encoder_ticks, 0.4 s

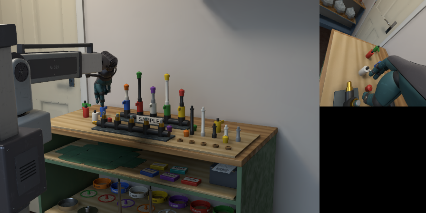R joints 5 86 134 30 -60 -55, 739 34 969, 3 0 -100, 76 65 2, 41, tips 15 19 122, 24 75 123, 7 76 123, -8 30 75, -18 32 67. Torso joints 711. Base. Camera -946 -863 1384, 92 33 -23, 34 -94 -1
2101,3025,134,2386,1365,1423,41,15,19,122,24,75,123,7,76,123,-8,30,75,-18,32,67,711,0,0,2048

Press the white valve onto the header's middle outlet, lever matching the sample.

2068,3016,210,2438,1271,1264,42,15,19,122,24,76,123,7,76,123,-8,31,77,-18,32,71,711,0,0,2048
